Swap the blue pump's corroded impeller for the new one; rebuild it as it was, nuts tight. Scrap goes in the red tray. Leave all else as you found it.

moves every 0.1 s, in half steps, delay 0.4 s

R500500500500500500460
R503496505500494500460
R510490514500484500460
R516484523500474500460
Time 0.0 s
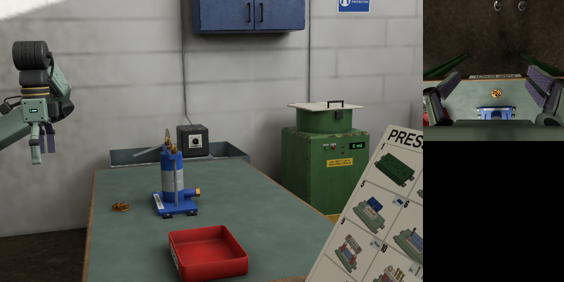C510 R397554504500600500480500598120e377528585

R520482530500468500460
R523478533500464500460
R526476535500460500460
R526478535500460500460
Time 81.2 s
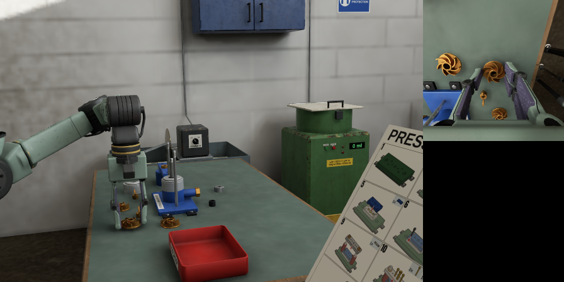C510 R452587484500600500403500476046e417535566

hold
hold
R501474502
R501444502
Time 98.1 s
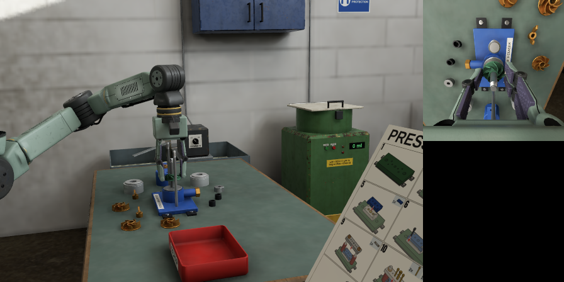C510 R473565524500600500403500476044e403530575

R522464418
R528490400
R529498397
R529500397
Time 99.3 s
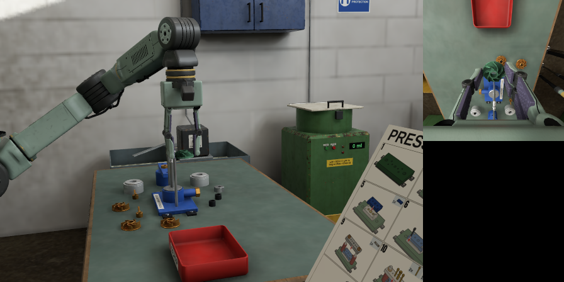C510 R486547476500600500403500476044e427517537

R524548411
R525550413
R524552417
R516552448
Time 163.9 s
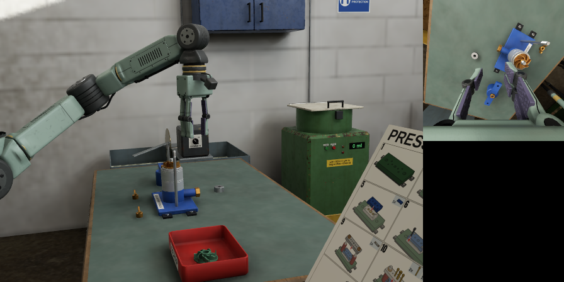C510 R494545541499600499429499430044e414520560

R511604510502456499500
R503596503501464498500
R500574500501472498500
R500550500500480500500
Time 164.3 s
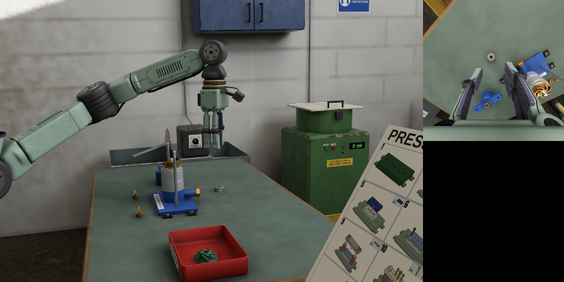C510 R504560549499600500468499405044e419527559

R500522500
hold
R500500500
hold
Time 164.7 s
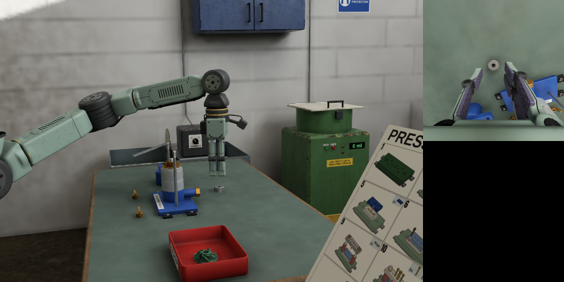C510 R505576549500600500489500401044e417533565

R500512500
R500532500
R500546500
R500544500
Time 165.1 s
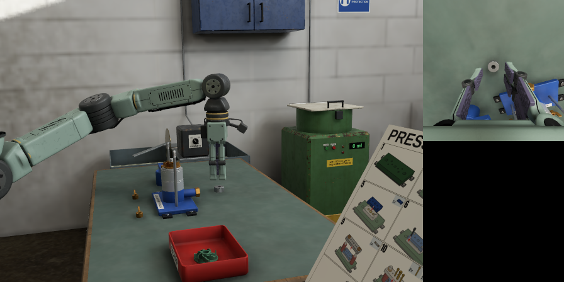C510 R505577549500600500490500401044e417533565

R500530500
hold
hold
R500500500499498498460
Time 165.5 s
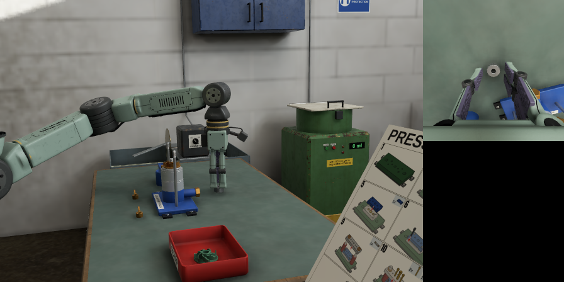C510 R505585549500600500490500401044e417537567

R500500500499498498460
R500500500500500500460
R500500500500500500461
R500500500500500500500
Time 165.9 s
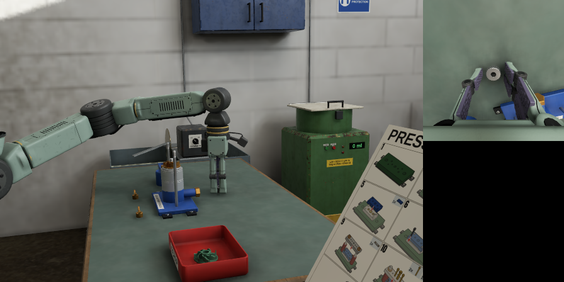C510 R505587549500600500490500400044e417538568

hold
hold
hold
hold
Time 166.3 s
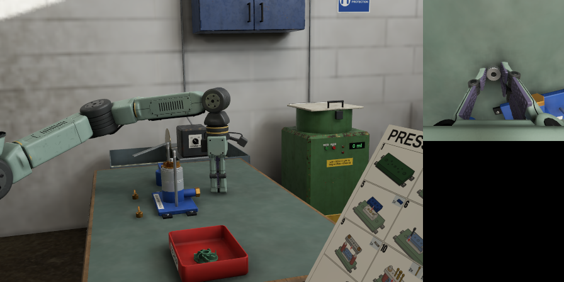C510 R504587549500600500491500400028e416538568

hold
R500474500500492500500
R500446500500480500500
R499420498500472500500
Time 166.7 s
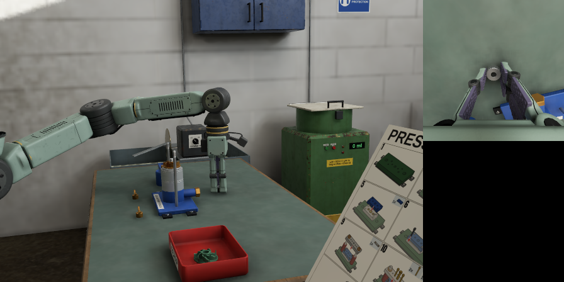C510 R504587549500600500491500400027e416538568

R500406500500466500500
R500398500500462500500
R497400497500462500500
R486402487501458502500
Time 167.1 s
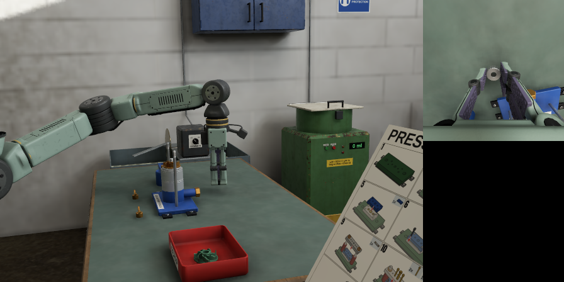C510 R504577550500600500503500400027e417533565

R474410478501452502500
R456428464500436500500
R441454455500422500500e455464516
R430476444500416500500e453484533
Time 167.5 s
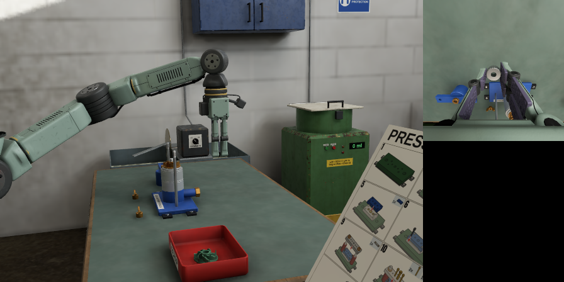C510 R503555549500600500532500405027e418523557

R424492437499420502500e456498538
R421500436499424502500e462504537
R424506439499428502500e464504530
R439522450498442501500e477518531
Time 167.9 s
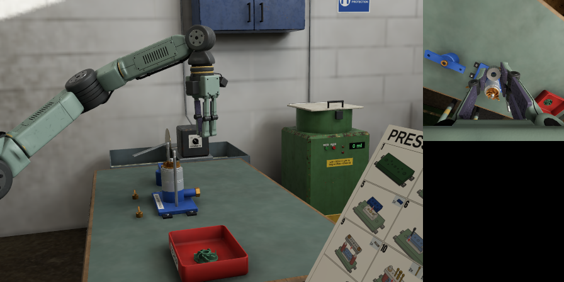C510 R491544539501600501576500435027e409516560

R458540465498460501500e487526528
R479550483499478502500e494526524
R492548494
R499530498498500501500
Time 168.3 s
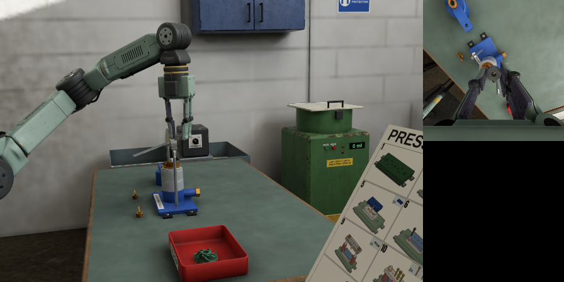C510 R476545526501600501598499481027e402517567

hold
R500500500
hold
hold
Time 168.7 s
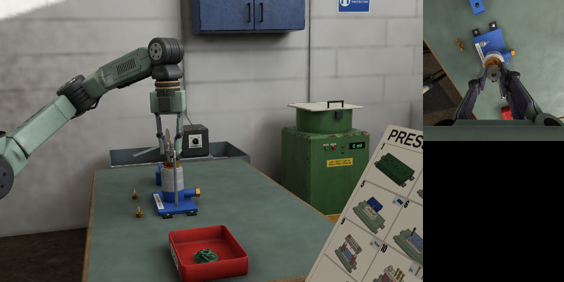C510 R473555524500600500600500491027e401521571

R500504500
R500510500
R501512502
R501510502
R500508500
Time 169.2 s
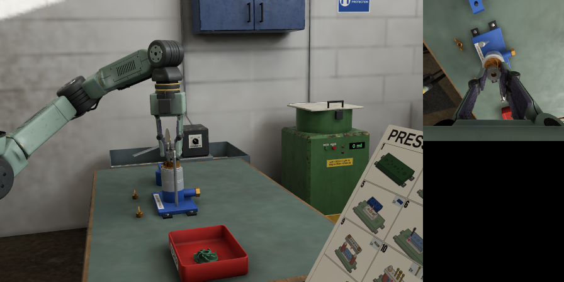C510 R473555524500600500600500491027e401521571

R500500500
hold
hold
hold
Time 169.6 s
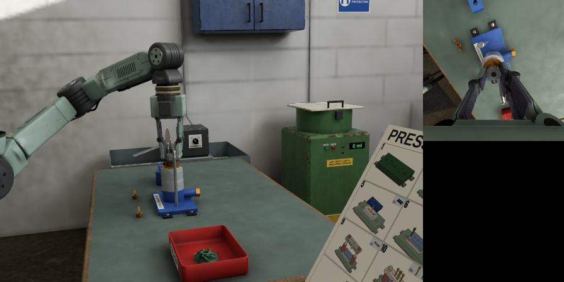C510 R473556524500600500600500491027e401522571

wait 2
R500502500500546500500
R500502500501592502500
R500502500501610502500
R500502500500612500500
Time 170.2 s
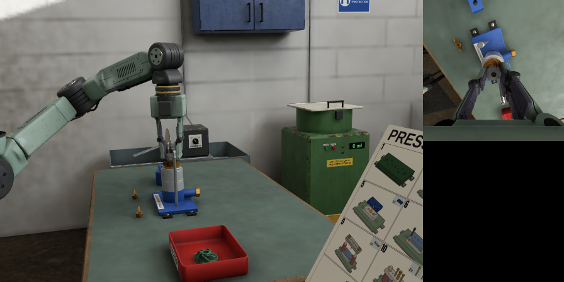C510 R473556524500600500600500491027e401522571

R500502500500614500500e511516501
R500502500500606500510
R500502500500564500506
hold
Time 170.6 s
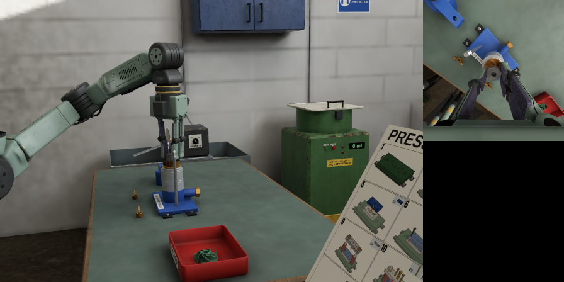C510 R473556524500600500575500434027e405528573

R499500498500504500500
R502500499
R519500508
R526498514
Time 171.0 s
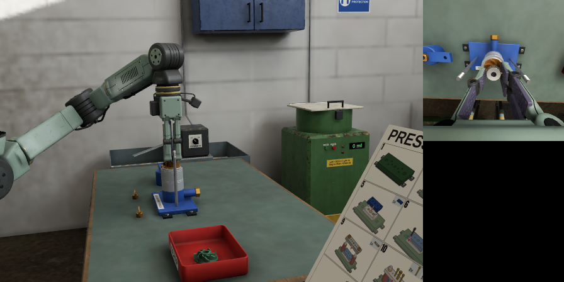C510 R473557524500600500524500403033e406531573

R486498504
R442500490
R450500482
R489500482
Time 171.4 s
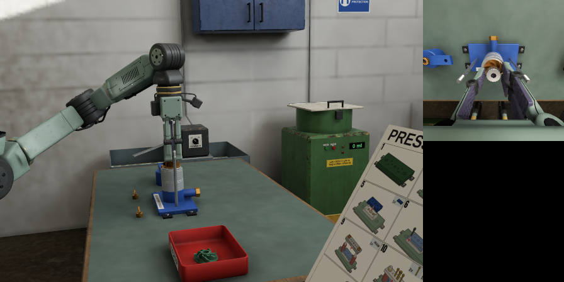C510 R476556525500600500523500403033e407531572

R538500494501500502500
R565502512
R550500518
R511500518
